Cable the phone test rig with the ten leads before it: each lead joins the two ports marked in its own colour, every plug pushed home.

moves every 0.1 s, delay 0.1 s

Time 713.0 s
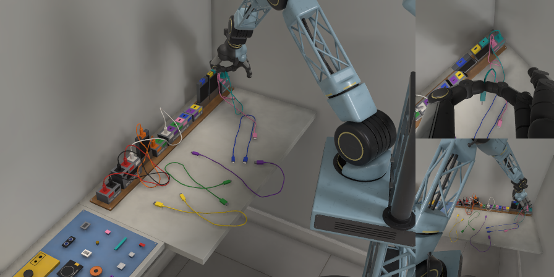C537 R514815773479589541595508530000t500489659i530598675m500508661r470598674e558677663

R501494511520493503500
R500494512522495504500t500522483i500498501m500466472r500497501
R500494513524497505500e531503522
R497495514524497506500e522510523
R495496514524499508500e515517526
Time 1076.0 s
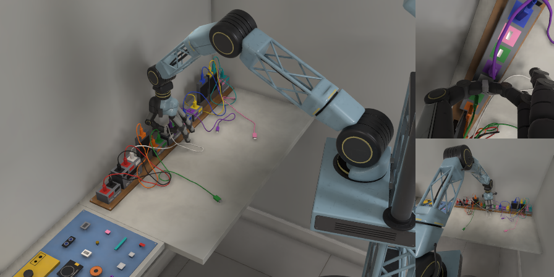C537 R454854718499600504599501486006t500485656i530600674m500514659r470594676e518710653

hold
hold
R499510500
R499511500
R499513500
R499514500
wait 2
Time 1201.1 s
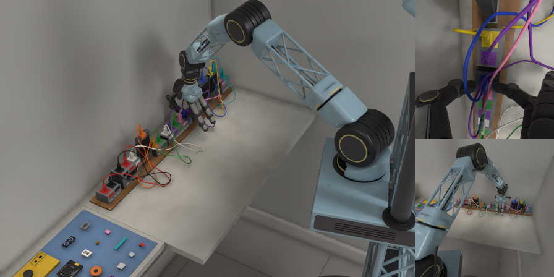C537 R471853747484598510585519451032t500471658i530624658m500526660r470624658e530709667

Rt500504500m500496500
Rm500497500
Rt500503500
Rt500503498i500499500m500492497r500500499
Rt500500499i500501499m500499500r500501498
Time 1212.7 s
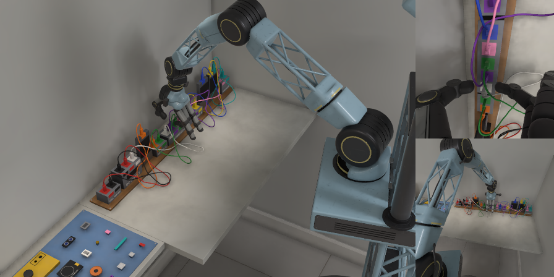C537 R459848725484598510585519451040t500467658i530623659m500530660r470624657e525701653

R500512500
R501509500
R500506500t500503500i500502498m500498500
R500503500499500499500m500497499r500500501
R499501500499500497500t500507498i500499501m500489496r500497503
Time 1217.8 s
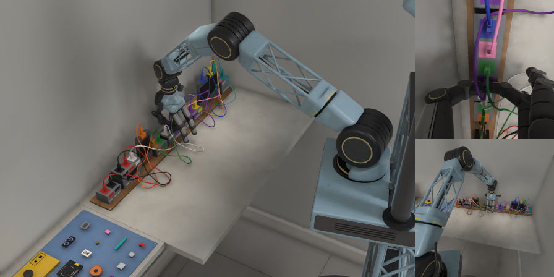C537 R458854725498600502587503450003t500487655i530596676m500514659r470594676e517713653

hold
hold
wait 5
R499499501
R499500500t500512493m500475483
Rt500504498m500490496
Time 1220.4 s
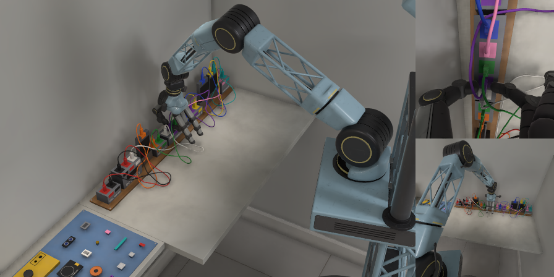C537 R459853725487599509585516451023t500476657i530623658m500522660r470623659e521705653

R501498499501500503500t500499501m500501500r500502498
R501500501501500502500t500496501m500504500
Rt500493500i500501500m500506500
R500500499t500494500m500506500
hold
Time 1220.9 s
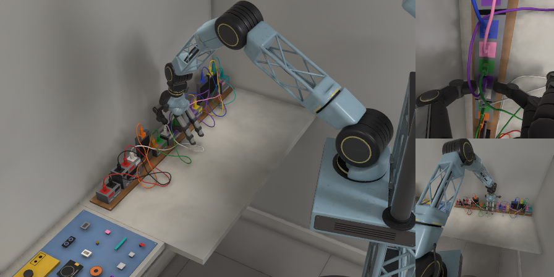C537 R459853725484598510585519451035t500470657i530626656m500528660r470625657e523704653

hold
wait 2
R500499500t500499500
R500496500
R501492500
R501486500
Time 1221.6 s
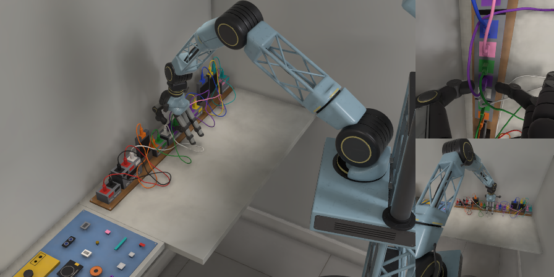C537 R459852725484598510585519451039t500468657i530625657m500530660r470625657e523703653

R501481500
R500477499
R500475499e508485495
R500473500
R502475500t500499500m500502500
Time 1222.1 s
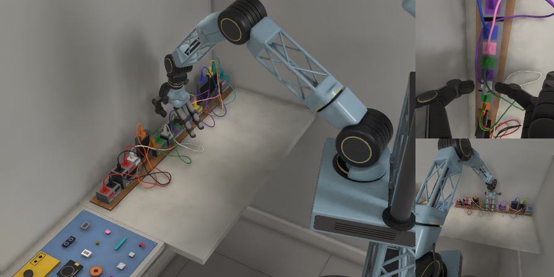C537 R459841725483598510585520451039t500468658i530625657m500530660r470625657e527695650

R507480497501498500500t500497500
R513486495503496499500t500499500m500501500
R518489495507492499500t500496501m500504501
R520490495511487498500t500493506m500507506
R521492496515482498500t500490512m500510511
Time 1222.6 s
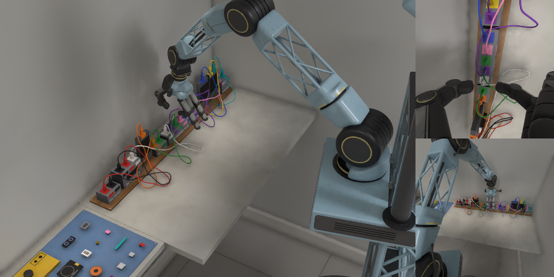C537 R465832724483597516589522460045t500465658i530625657m500533661r470625657e532686644

R520493499517479498500t500490515m500507513
R519495500517478498500t500490513m500510512
R517496501517478499500t500490507m500511507
R516498501517478500500t500490503m500512503
R515499502517479501500t500489500m500511501
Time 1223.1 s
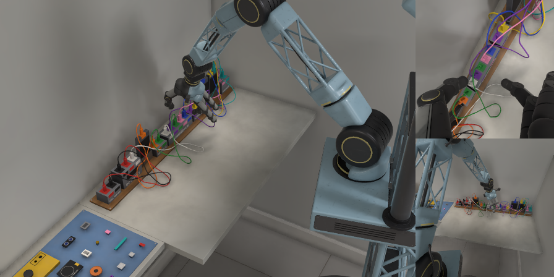C537 R474829724475590536597526504079t500449676i530625657m500550678r470625657e540676641

R515500503517479502500t500489499m500511500
R514500503518479504500t500489499m500510500
R515500503519480505500e515499519
R514501503519481507500e508505518
R513503502519482508500e503511520
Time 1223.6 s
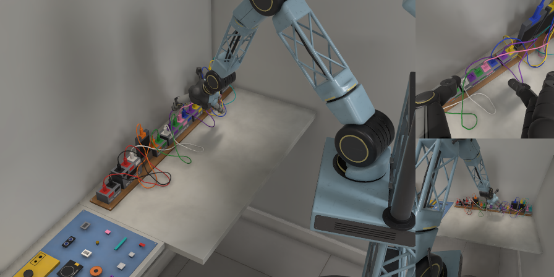C537 R482828726454573550585522548107t500434676i530625657m500564678r470625657e548675650

R515504503520484509500e499518525
R514504504521487511500e500524533
R513505504521490512500e504532543
R513506505521492513500e508540550
R513506505522494514500e511547555
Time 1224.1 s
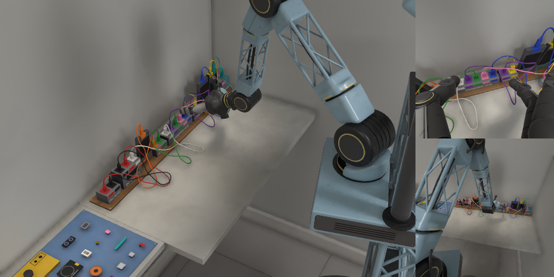C537 R488829727430544557567511574109t500433676i530625657m500565678r470625657e550687667

R513508504520497513500e506551549
R512510505517499512500
R509511503513499510500
R507511502508500507500
R505508502504500504500
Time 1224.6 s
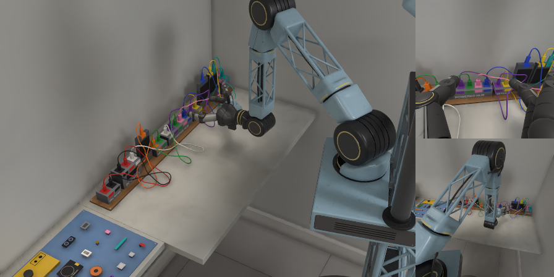C537 R493833729422512561561500579109t500433676i530625657m500565678r470625657e549709684

hold
hold
hold
hold
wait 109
R500492501498501499500t500507500m500499500
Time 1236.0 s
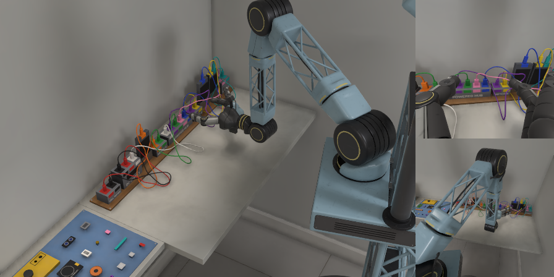C537 R494834729421509561561500579109t500433676i530625657m500565678r470625657e549711685

R499485502496501499500t500510500m500495500
R498482504492501498500t500513500m500492500
R497485506488502496500m500489500
R496487508483504495500m500489500
R495488509479506494500t500503500m500488499
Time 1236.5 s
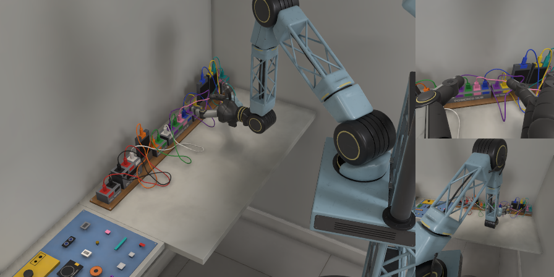C537 R493828731424520561564509576088t500445676i530625657m500556678r470625657e555695679

R494490510478507494500t500504500m500489494
R493493509478509494500t500506499m500489489
R494496509479511494500t500509493m500489485
R493496509480511494500t500511488m500490488
R494497510480512495500t500511485m500496493
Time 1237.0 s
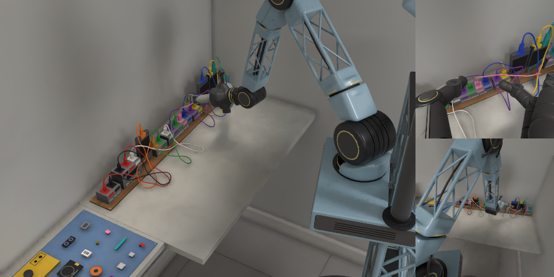C537 R490825736437550559577529558060t500454672i530625657m500536665r470625657e563679669

R493498510480513495500t500511488m500497498
R492499510481514495500t500509497i500499501m500492496r500498502
R492500509482515495500t500495505i500500499m500498500r500500499
R492501510483516495500t500495501r500500499
R492501510484517495500t500499497i500501499r500501499
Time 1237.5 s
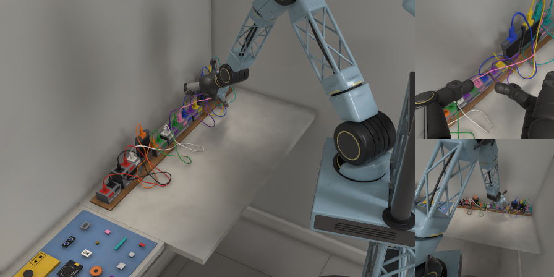C537 R487825741455573552590537525042t500464662i530623659m500529659r470623658e560675661

R492502509485516495500t500503497m500499500
R492502508486515495500t500509497i500501499m500486494r500498502
R493503509487515495500t500501499i500503497m500501500r500500501
R492504510488516495500t500503498m500501500
R491505511488517495500t500499500i500505496m500508503
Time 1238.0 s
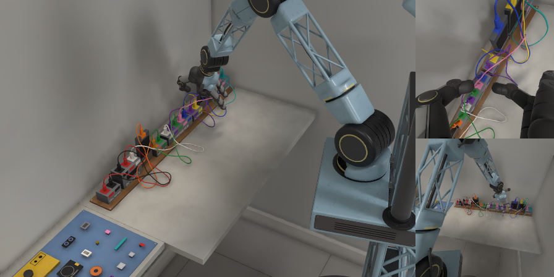C537 R483826746475588540594532489035t500467658i530620661m500526658r470624657e540681649

R490507512488517495500t500499500
R489509512490516495500
R489510511492513495500
R490510509494509496500
R493509508497505498500
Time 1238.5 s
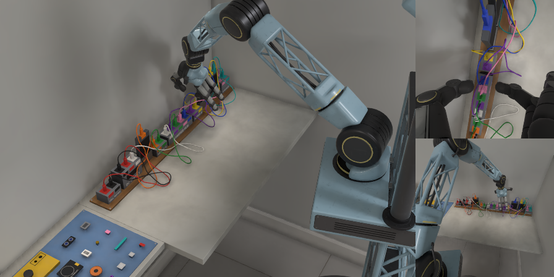C537 R477830751492596528589519458042t500466658i530625657m500531660r470625657e524697648

R495507506499503499500
R497504503500501500500
hold
R501500500
hold
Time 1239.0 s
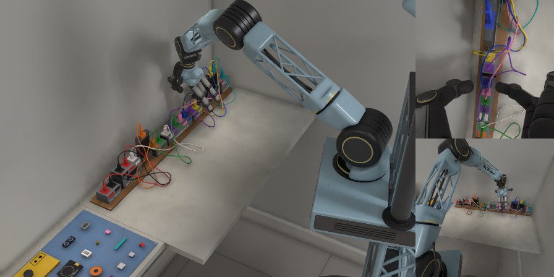C537 R475833753495596526588517455042t500466658i530625657m500531660r470625657e522701649

hold
hold
hold
R500508500
R500516500501499500500
R500521500
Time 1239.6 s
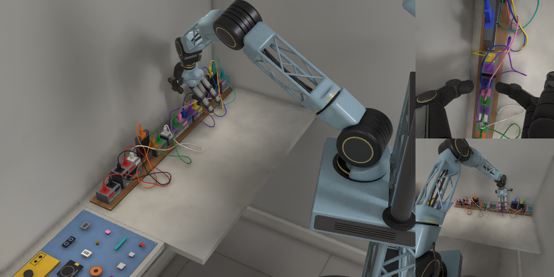C537 R475836753494596526588517456042t500466658i530625657m500531660r470625657e521702649

R500520500
R501520500
R501521500
R500520500
R499519500
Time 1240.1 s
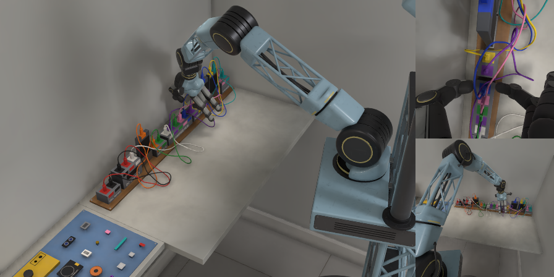C537 R476846753494596527588517456042t500466658i530625657m500531660r470625657e519707652

R499517499
R500513500t500502500m500498500
R501508501500501500500t500504499i500499501m500496499r500499501
R501506503499501499500t500503500i500499500m500499500r500501500
R501504505498501498500t500501500m500499500
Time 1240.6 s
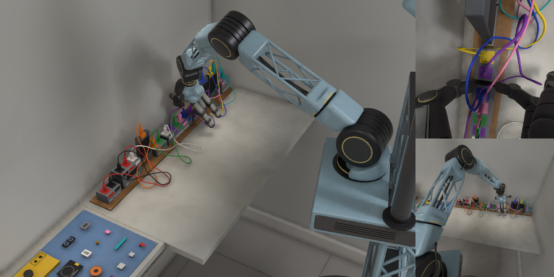C537 R476853754495596526588517455037t500469658i530624657m500529660r470625657e518713654

R502504507498501498500t500506498i500496503m500491496r500496503
R503503507498502498500t500501500i500501499m500499500r500499501
R503503507497502498500t500503501m500497501
R502501507497502498500t500503501m500497502
R502501506497501497500
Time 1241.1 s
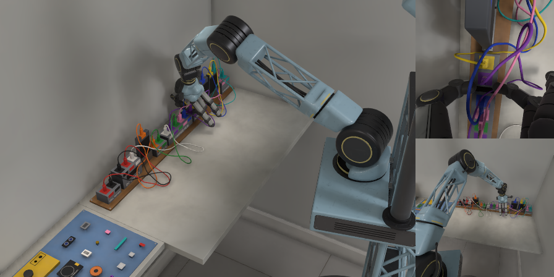C537 R477855757500598522587511452029t500472658i530624657m500524660r470624658e517719657

R501501505498501498500t500504500m500495500
R501501503498501498500t500504500i500501500
R501500502t500504500
Rt500501499i500499501m500497499
Rt500507496i500496503m500487494r500497502
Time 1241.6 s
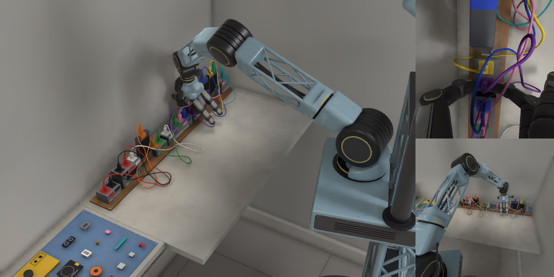C537 R477855759503598519587507450019t500477658i530625657m500519660r470624657e517722659

Rt500502499i500499500m500500501r500500499
Rt500504498i500499501m500495498r500499500
Rt500499502i500503498m500507503r500503498
Ri500502499m500505502
Rm500505502
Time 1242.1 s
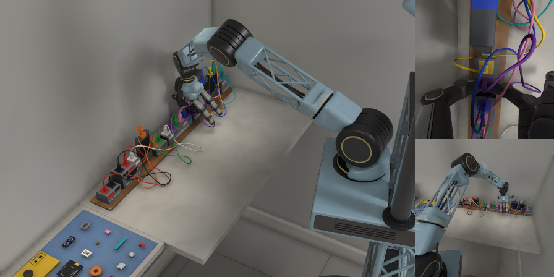C537 R477855759503598519587507451015t500480657i530625657m500518660r470625657e517722659

hold
hold
R500499501499500499500t500501500m500499500
R500499501499500498500t500505498i500498501m500494497r500498501
R500500501499500498500t500502500i500499500m500499500r500499500
Rt500504500i500501499m500497500r500501499
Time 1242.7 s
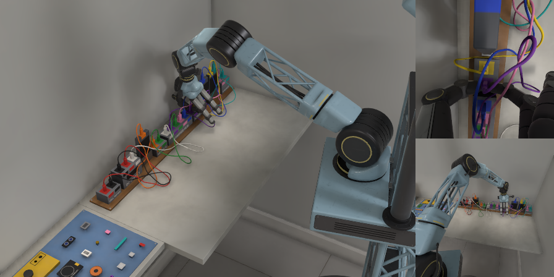C537 R477855759505598518587505451011t500482657i530623658m500516659r470623658e516723659

Rt500503501m500497502
Rt500504501m500496501
Rt500504500m500495500
Rt500501499i500499501m500497498r500499501
Rt500508494i500495504m500485490r500495504
Rt500515489i500493506m500474481r500493506
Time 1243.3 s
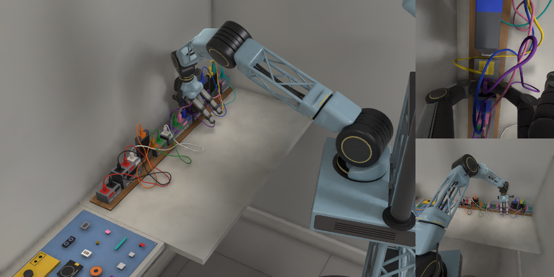C537 R477855759505598518587504450005t500485658i530625657m500513660r470625657e516723659

Rt500519486i500493506m500469476r500493506
Rt500518488i500492506m500470478r500492506
Rt500518488i500492506m500469477r500492506
Ri500492506r500492506
Ri500492505m500468477r500492505
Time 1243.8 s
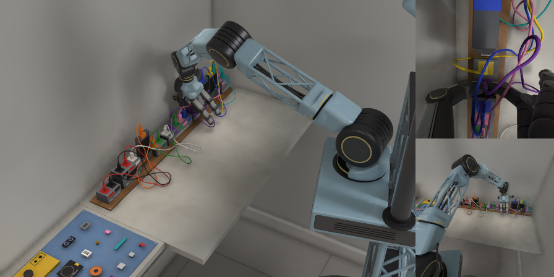C537 R478855759505598518587504450002t500488656i530613666m500512659r470613666e516724659

Ri500492505r500492505
Ri500492505r500492505
R498500500i500492504m500468476r500492505
R497502500501500500500
R496504499501500499500
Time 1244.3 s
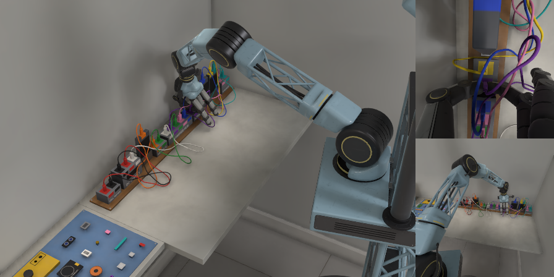C537 R478855759505598518587504450002t500488656i530600674m500512659r470601674e516724659

R496505499501500499500i500495502
R496507498
R495508498501500499500
R495509498
R495510498
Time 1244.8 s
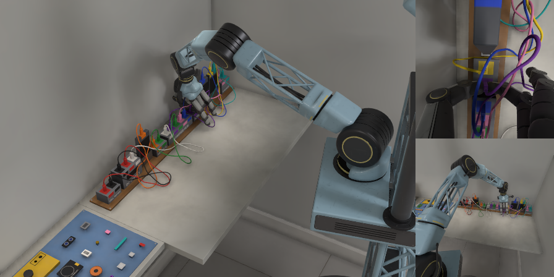C537 R477856759507598520587504450002t500488656i530595676m500513659r470599675e514725657

R496509498500500500500
hold
hold
hold
hold
hold
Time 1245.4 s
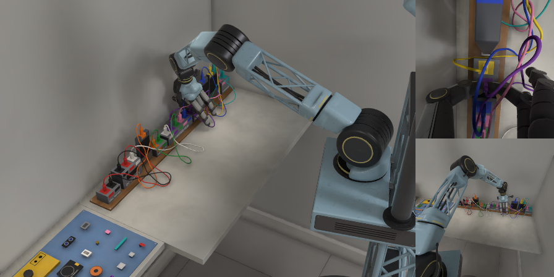C537 R477856759508598520587503450002t500488656i530595676m500513659r470599675e514725657

hold
R495510498
hold
R494511499
hold
hold
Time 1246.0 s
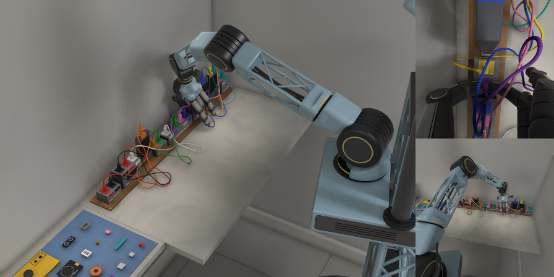C537 R477856759508598520587503450002t500488655i530595676m500514659r470599675e514726657

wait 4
R495509499
R495507499
R496505499
R496503500
R497501500
R497499500
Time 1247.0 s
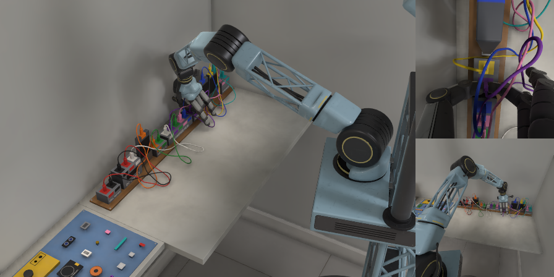C537 R477856759508598520587503450002t500488656i530595676m500513659r470599675e514725657

R498498500
R498497500
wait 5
R498499500
R499501500
hold
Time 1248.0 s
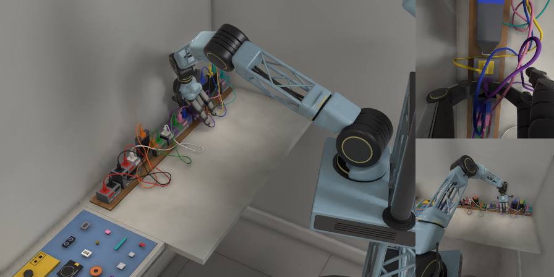C537 R477856759508598520587503450002t500488656i530595676m500513660r470599675e514725657

Rt500513491m500474483
Rt500505497m500490495
Rt500499500m500499500
Rm500500501
Rt500499500m500501500
Rt500499500
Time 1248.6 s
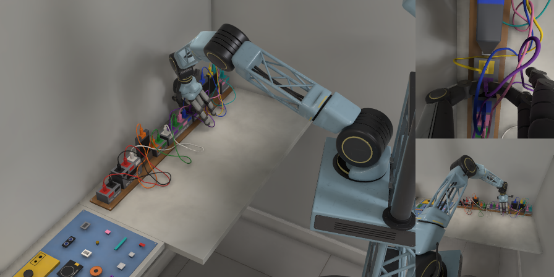C537 R477856759507598520587503451005t500487656i530595676m500515661r470599675e514725657

Rt500497499m500502499
Rt500496499m500503499
Rt500496500
Ri500504498r500503498
Rt500497501i500515492r500514491
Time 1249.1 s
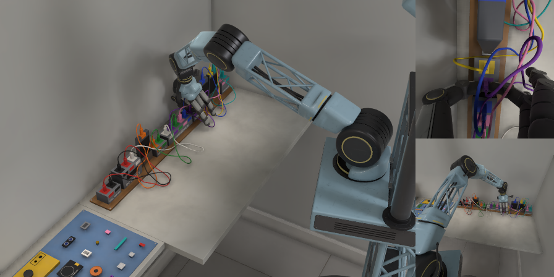C537 R477856759507598520587503450013t500482656i530595676m500518659r470599675e514725657

R501499499501500502500t500496502i500520489m500502501r500519487
R501498499502500504500i500519488r500516489
R501497499t500497501i500515489r500513490
Ri500510492m500501500
Ri500507495r500505496
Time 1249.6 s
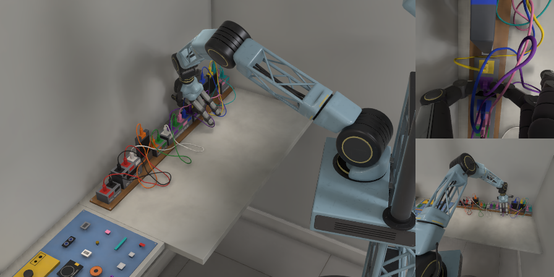C537 R477855758504598522587508451018t500478657i530621660m500520660r470621660e515722657

Rr500503498
Ri500501499
hold
Ri500502498
Rr500501499
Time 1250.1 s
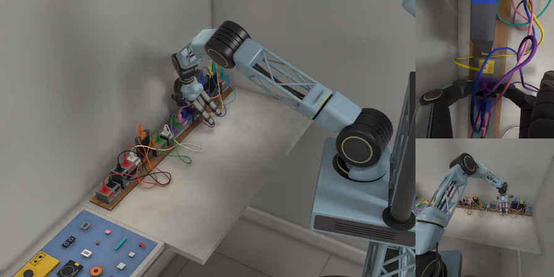C537 R477855758504598522587507451019t500478657i530623659m500520660r470623658e515722657

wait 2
R500499499500500501500t500497500m500502500
R500499498500499502500t500498500
R499498496501499503500t500495500m500505500
R499498495501499503500t500499500m500501500
R498497493502498503500t500496500m500504500
R498497493503498503500t500499501m500501500
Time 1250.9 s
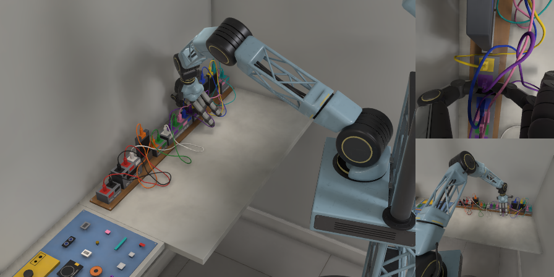C537 R477855757500597523587511452026t500475657i530623659m500523660r470623658e517718656

R498496493502498502500t500496501m500504500
R497495493502498502500t500499500m500501500
R498495495502499502500t500496500m500504500
R499495495501499502500t500494500m500505500
R499493497
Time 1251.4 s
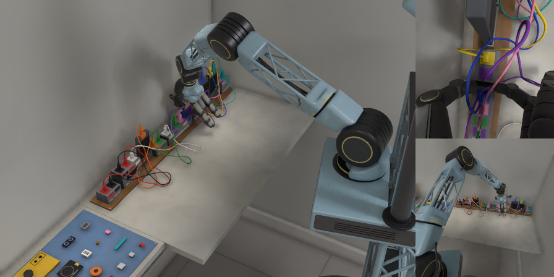C537 R476853754495596527588517455033t500471658i530623659m500528660r470623658e518712653

R500489500
R500485500
R500481500
R500477500
R501474500
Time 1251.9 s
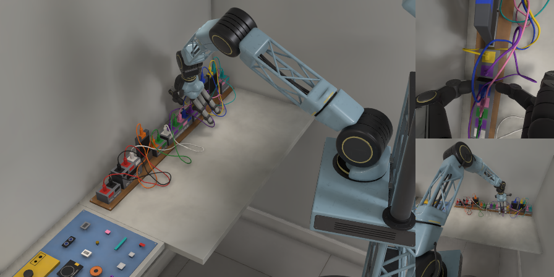C537 R475845753494596526588518456042t500467658i530623659m500531660r470623658e519707651

R501473500
R501473499
R506479497501500500500t500498500m500502500
R513485495502499499500t500499500m500501500
R519489494507495497500t500497501m500504501
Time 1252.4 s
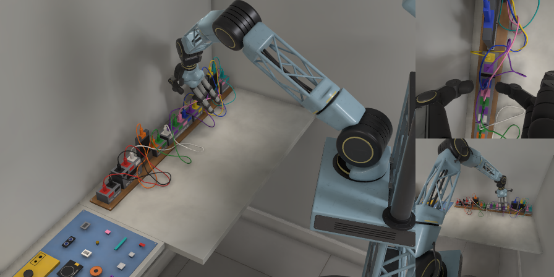C537 R477833753494596527588518456043t500466658i530623659m500532660r470623658e522699647

R522490494512491496500t500494506m500506506
R523491494516488494500t500490511m500509511
R523492496518486493500t500490514m500508513
R521496498518484493500t500490512m500510511
R519498500518483493500t500490508m500511507
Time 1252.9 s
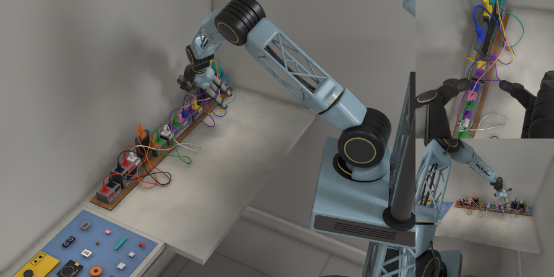C537 R489828751494587549596518479065t500455670i530623659m500543673r470623658e523689635

R518499502518481494500t500490503m500511503
R516499502517480495500t500490501m500511501
R516499503515479497500t500489499m500511500
R516500504515479498500t500489500m500510500e518493521
R515500505514478499500m500507500e518497525
